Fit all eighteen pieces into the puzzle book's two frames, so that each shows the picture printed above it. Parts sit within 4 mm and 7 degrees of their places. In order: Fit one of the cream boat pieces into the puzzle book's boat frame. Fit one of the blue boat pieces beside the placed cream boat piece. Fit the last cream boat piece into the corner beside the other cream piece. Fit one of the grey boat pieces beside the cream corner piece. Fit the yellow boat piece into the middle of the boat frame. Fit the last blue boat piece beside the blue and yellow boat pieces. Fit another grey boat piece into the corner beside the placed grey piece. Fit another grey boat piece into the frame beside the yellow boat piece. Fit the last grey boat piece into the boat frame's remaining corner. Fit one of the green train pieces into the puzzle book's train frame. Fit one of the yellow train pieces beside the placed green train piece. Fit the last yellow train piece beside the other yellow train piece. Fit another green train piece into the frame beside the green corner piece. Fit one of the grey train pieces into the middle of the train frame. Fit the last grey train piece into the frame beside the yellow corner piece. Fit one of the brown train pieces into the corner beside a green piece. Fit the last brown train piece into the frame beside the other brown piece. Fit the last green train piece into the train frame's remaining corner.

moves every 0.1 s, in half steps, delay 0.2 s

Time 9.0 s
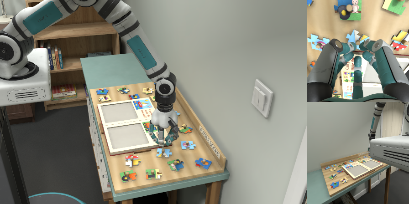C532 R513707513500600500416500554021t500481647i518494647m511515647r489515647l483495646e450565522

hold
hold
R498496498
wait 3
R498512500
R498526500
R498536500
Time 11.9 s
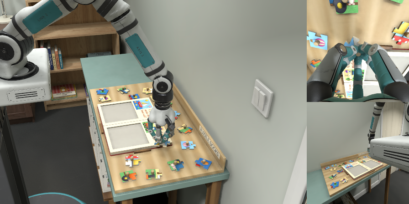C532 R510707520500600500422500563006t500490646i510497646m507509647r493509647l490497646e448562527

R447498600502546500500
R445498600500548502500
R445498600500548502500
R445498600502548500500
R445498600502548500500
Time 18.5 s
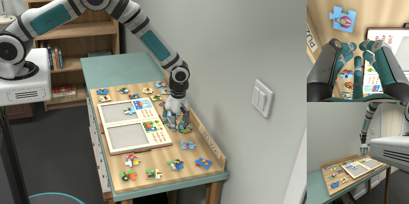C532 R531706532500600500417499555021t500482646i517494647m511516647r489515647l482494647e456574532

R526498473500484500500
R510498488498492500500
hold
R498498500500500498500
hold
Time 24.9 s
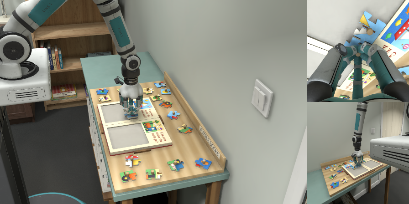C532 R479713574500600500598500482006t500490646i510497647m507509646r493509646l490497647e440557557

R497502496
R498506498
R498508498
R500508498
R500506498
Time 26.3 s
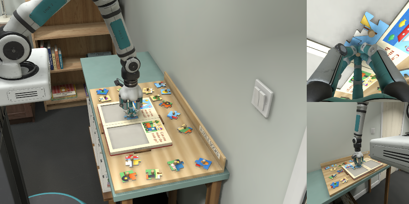C532 R479715574500600500598500481006t500490646i510497647m507509646r493509646l490497647e441559558

hold
Rt500513492i480506487m488485488r512484488l519508487
Rt500505497i493502496m496495496r504494496l507503496
R499496496t500499500i501500500m501500500r499500500l500499500
Rr500501500l499500500
Rm500500499r500501500l499500500
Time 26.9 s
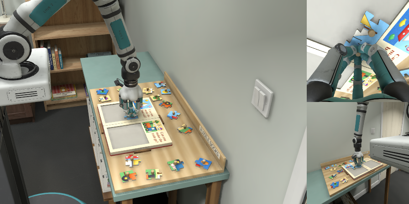C532 R479715573500600500598500481008t500489647i512496648m508510647r492510647l489497647e441559558

Rt500500499i500500499m500501499r500501499
Rt500498499i502499499m501502499r498502499l498499499
Rt500493499i506498499m503506500r496505499l494498499
Rt500492499i507498499m503505500
Rt500496501i504499500m502503501r498502501
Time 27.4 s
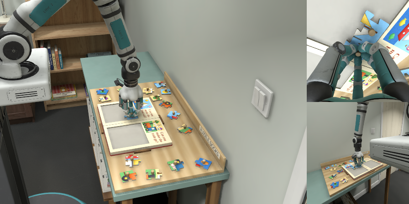C532 R479715573500600500598500481015t500485646i514495647m510513646r491513646l486496647e441559558

Rt500499501m500500501
R498496498
R498482498i499500500
R498466498
R500458500
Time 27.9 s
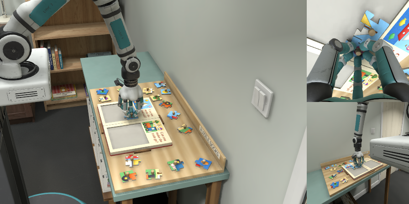C532 R479713573500600500598500481022t500481647i518494647m511515647r489515647l482494647e440558557

R503458506500496500500t500502500i499500500m499498500r502498500l502500500
R513474520500482498500t500502499i498501499m498497499r502498499l503501499
R527490540500466498500t500505498i494502497m496494497r505494497l507502497
R543498564500448498500t500502500i498501500m499499500r501499500l502501500
R554500584499432496500t500502499i498501499m498497498r502497498l503501499
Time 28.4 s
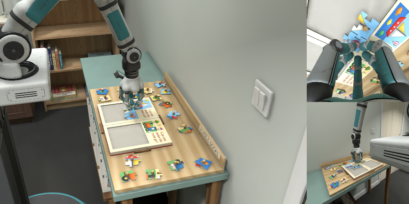C532 R482706578501600500600499495015t500483646i516495646m509512646r491513646l485495646e436554558

R560498596501422492500t500499501i502499502m501502501r499502501l498499502
R561498600500420488500i501500501
R563498599499418484500
R563498601499418480500
R563498601496420476500
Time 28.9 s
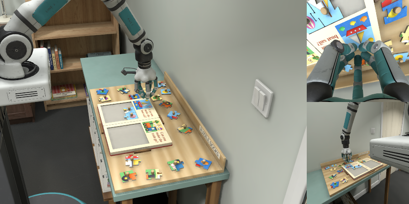C532 R500706605509600502577492563015t500484647i516495646m509513646r491513646l485495647e439564570

R560498598494420473500
R555496588491428471500
R547496575492440473500
R533498553494458479500
R521498529498474486500
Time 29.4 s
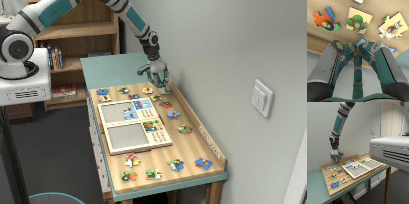C532 R516706631529596507515488598015t500484647i516495646m509513646r491513646l485495647e440575581

R508496511499488492500
hold
R498498498
hold
R499500496
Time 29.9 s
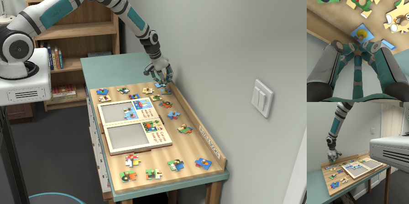C532 R519706636534594509503489599015t500484647i516495646m509513646r491513646l485495647e440577583

R499512496
R499524496
R499536496
R499540496
R500532498
R498522498
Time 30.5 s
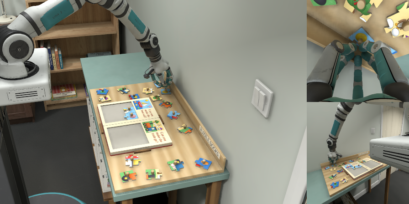C532 R519712635534594509503489599015t500484647i516495646m509513646r491513646l485495647e442582584

R497512496
R497506496t500502500i499500500m500499500r500499500l502501499
R493500497t500503499i497501499m498497499r502497499l504502498
R488498498t500507496i490503495m494492495r506491495l511504494
R480496499t500501500i499500500m500499500r500499500l501500500
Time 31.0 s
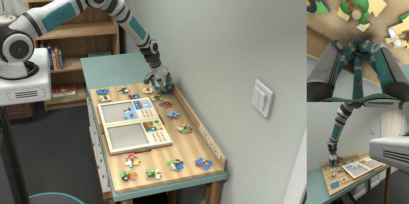C532 R519717635534594509503489599015t500485647i515495646m509512646r491513646l486495647e443585585

R473496498t500503498i495501497m497496497r503496497l505501497
R473498496t500507497i491503495m494492495r505493495l509503495
R479498497500500502500t500506497i492503495m495493495r505493495l509503495
R489496498499500504500t500501500i498501499m499498499r501498499l502501499
R498496498497500509500t500498501i501499501m501501501r499501501l499499501
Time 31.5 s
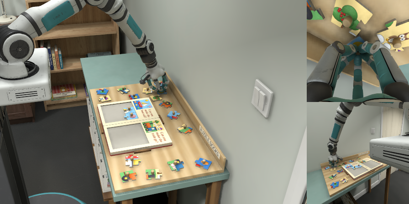C532 R514717635534594509503489599008t500488645i512496645m507510645r493510645l489496645e441582585

R504500497495500519500i502499501m501502501r499502501l498499501
R506502499492500528500t500498500m501502500r499502500
R506502501491500532500t500498500i502500500r499502500l498500500
R504500501491500534500t500501501i499500501m500499501r500500501l501501501
R502498500494500527500t500504500i496501500m498498501r501498501l504501500
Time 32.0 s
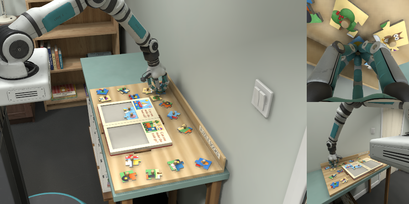C532 R513718635518598504504495600012t500486646i514495646m508512646r492511646l487496646e444589585

R502496498497500517500t500505500i496501500m498497500
R500496498499500508500t500505500i495502500m497496500r503496500l506502500
Rt500500499i499500500m500499500r503496500l501500500
R500498498500500500500t500504497i494502496m496495496r503495496l506502496
Rt500511493i485505490m490487490r509488490l516505489
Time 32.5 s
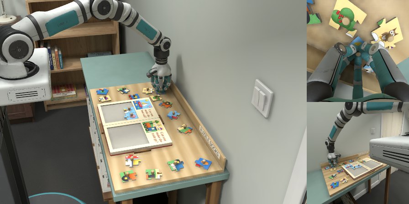C532 R514718635500600500505500600009t500488648i512496648m508511648r493511648l488496648e447596585

Rt500518489i477508483m485480483r513482483l523508482
Rt500518489i475508482m485479482r514480483l525508482
hold
hold
R497476496
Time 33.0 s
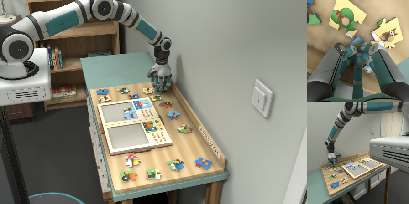C532 R514718635500600500505500600006t500490646i511497646m507510646r494509646l490497646e447596585

R497456496r514481484
R499446496
R497450494500506500500
R490468489500518500500
R481488483500534500500
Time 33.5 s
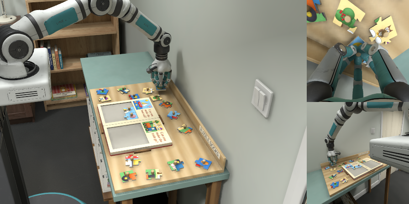C532 R514709635500600500505500600006t500490646i511497646m507510646r494509646l490497646e446588583

R474496476500552500500
R467498469500568500500
R462498464500578502500
R459498460500580502500
R459498460500582500500
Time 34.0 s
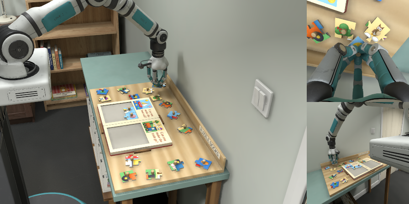C532 R507707629500600500550500587006t500490646i511497646m507510646r494509646l490497646e443579581

R459496462500582500500
R459496462500582502500
R459498462498584502500
R459498462498584500500
R459498462500582500500
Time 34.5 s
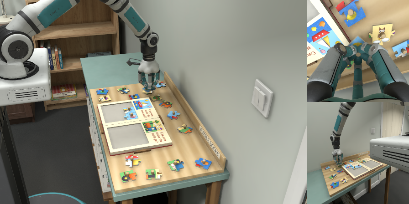C532 R496707619500600500597500525006t500490646i511497646m507510646r494509646l490497646e439569577

R459498462500582500500
R459498460500582500500
R459498462500582500500
R459498462500582500500i476507482m486478482
R459498460500582500500
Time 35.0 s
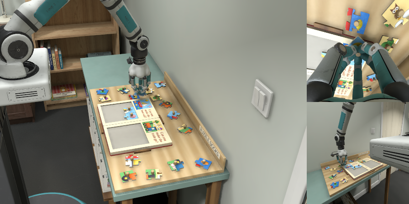C532 R485707609500600500586500448006t500490646i511497646m507510646r494509646l490497646e435562573

R461498462500582500500
R464498465500574500500
R469500471500564500500
R478508479500546500500
R486514486500526500500
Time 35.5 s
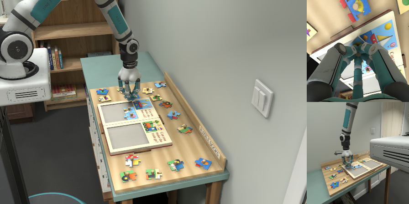C532 R475707600500600500528500404006t500490646i511497646m507509646r494509646l490497646e432556570

R491518493500512502500
R497518496
R500514498
R500510498
R500504498
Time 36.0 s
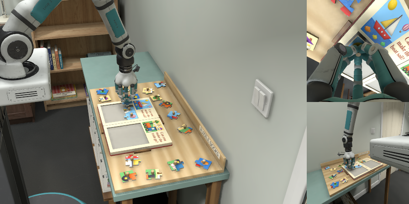C532 R472712597499600500509500400006t500490646i511497646m507509646r494509646l490497646e434559571

hold
hold
R498500498
hold
hold
hold
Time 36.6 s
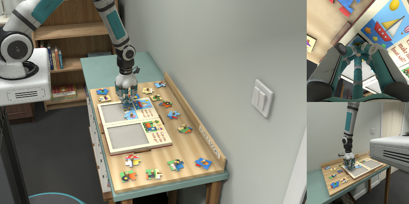C532 R472713598500600500510500400006t500490646i511497646m507509646r494509646l490497646e434559571

R500498498500502498500
R500500500
R498504500
R498508498
R500508498
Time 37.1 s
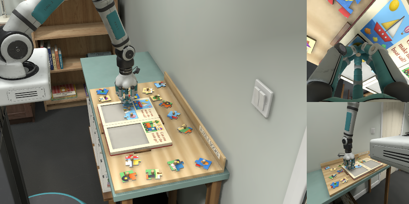C532 R472714598500600500509500400006t500490646i511497646m507509646r494509646l490497646e434560571

R500506498i475506482m486478482r513481485l524506483
R500502498
R500500498
hold
hold
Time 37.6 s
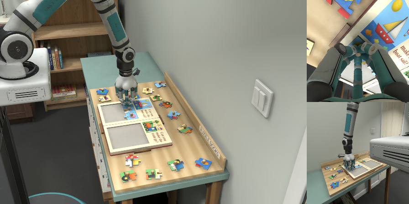C532 R472715598500600500509500400006t500490646i511496646m507509646r494509646l490497646e435561572

R500496498t501513492i481505487m489483487r510486489l519506487
R498494498t500504497i493502496m496494496r503495496l507502496
Rt500499500i501500500m500501500r500501500l499500500
hold
Rm500500499r500501500
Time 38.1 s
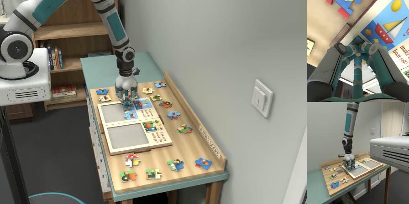C532 R472715598500600500509500400008t500488646i512496647m507510647r493510646l489496647e435561572

Rt500500499i500500499m500500499l500500499
Rt500497499i502499499m502502499r498502499l498499499
Rt500494500i506498500m504504500r496504500l494497500
Rt500493500i506498500m503504500r496505500l493497500
Rt500496501i504499501r498503501l495499501
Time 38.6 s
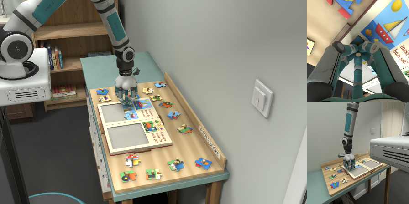C532 R472715598500600500509500400015t500485646i515495646m510513646r491512646l486495646e435561572

Ri501500500l498500500
R500496498
R500482498
R499468496
R499460496
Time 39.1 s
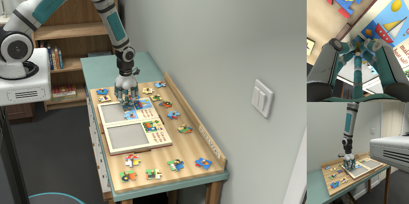C532 R472714598500600500509500400022t500481647i518494646m511515646r489515647l482494646e434560571

R505460495
R523476490500496502500
R544492485500490502500
R573498476500484500500
R592498471500480500500
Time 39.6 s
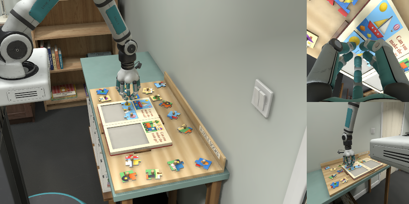C532 R478706596500600500512500401022t500481647i518494646m511516646r489515647l482494646e433556567

R604498467500480500500
R610498466500478498500
R610498464500476498500
R608498466500478498500
R598498470500480498500
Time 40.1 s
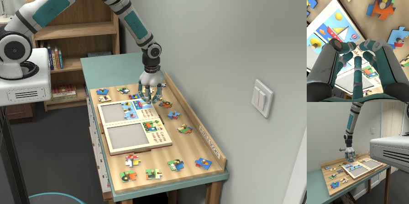C532 R507706587500600500533500405022t500481647i518494646m511516646r489515647l482494646e446566561

R583498472500482500500
R558498480500488500500
R534498486500494498500
R515496493
hold
